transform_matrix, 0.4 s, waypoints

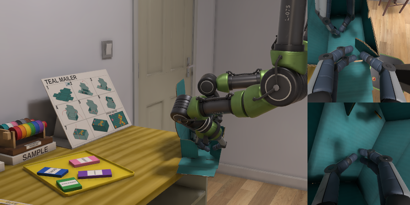R 474 -41 24, 22 39 -89, 49 75 45, 5, tips 0 -12 146, 12 10 146, -12 9 146. L 377 31 49, 23 -67 -71, -96 -25 -9, 10, tips 0 11 142, 12 -21 147, -12 -12 145. Base. Camera -248 1217 478, 59 -78 -20, -80 -60 1
right matrix: -0.842 0.492 0.222 0.474 0.539 0.747 0.390 -0.041 0.026 0.447 -0.894 0.024; gripper: 0.005; thumb: 0.000 -0.012 0.146; index: 0.012 0.010 0.146; middle: -0.012 0.009 0.146
left matrix: 0.118 -0.965 0.235 0.377 -0.703 -0.248 -0.666 0.031 0.701 -0.087 -0.708 0.049; gripper: 0.010; thumb: 0.000 0.011 0.142; index: 0.012 -0.021 0.147; middle: -0.012 -0.012 0.145
base: 0.000 0.000 0.000

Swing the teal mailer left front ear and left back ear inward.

right matrix: -0.844 0.492 0.214 0.473 0.535 0.743 0.402 -0.038 0.039 0.454 -0.890 0.011; gripper: 0.023; thumb: 0.000 -0.031 0.152; middle: -0.012 0.010 0.146
left matrix: 0.126 -0.968 0.218 0.376 -0.697 -0.242 -0.674 0.026 0.706 -0.067 -0.706 0.045; gripper: 0.065; thumb: 0.000 0.050 0.147; middle: -0.012 -0.043 0.147
